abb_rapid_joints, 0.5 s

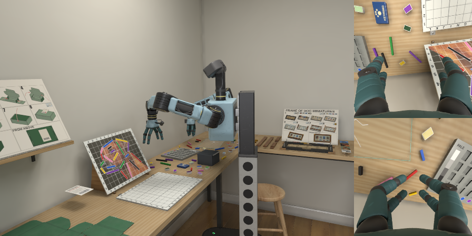R joints 19 107 -34 113 -80 71 103, 362 -465 119, 0 0 -100, 0 100 0, 25, tips 19 -20 131, 19 20 131, -19 20 131, -19 -20 131. L joints 115 27 -111 94 -69 80 131, 480 83 197, 0 1 -100, 35 94 1, 112, tips 19 66 131, 19 -66 131, -19 -66 131, -19 66 131. Torso joints 657. Base. Camera -155 1635 585, 29 -95 -15, -96 -28 -4
T_ROB_R: MoveAbsJ [19.3,107.4,-34.2,112.9,-79.6,71.0,103.1], vmax, fine, tool0;
T_ROB_R: g_MoveTo 24.7;
T_ROB_R: Set_thumb [18.6,-20.4,131.3];
T_ROB_R: Set_index [18.6,20.5,131.1];
T_ROB_R: Set_middle [-18.6,20.5,131.1];
T_ROB_R: Set_ring [-18.6,-20.5,131.1];
T_ROB_L: MoveAbsJ [114.5,26.8,-110.8,94.0,-69.0,79.9,130.8], vmax, fine, tool0;
T_ROB_L: g_MoveTo 111.7;
T_ROB_L: Set_thumb [18.6,66.1,131.0];
T_ROB_L: Set_index [18.6,-66.1,131.0];
T_ROB_L: Set_middle [-18.6,-66.1,131.0];
T_ROB_L: Set_ring [-18.6,66.1,131.0];
Set_torso [656.7];
Set_base [0.0,0.0,0.0];

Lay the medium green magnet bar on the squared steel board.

T_ROB_R: MoveAbsJ [19.5,107.8,-34.5,113.2,-79.4,70.7,103.2], vmax, fine, tool0;
T_ROB_R: g_MoveTo 24.8;
T_ROB_R: Set_thumb [18.6,-20.2,131.6];
T_ROB_R: Set_index [18.6,20.3,131.2];
T_ROB_R: Set_middle [-18.6,20.3,131.2];
T_ROB_R: Set_ring [-18.6,-20.3,131.2];
T_ROB_L: MoveAbsJ [114.7,27.0,-110.8,94.4,-69.1,79.9,131.0], vmax, fine, tool0;
Set_base [32.2,-11.8,-0.5];
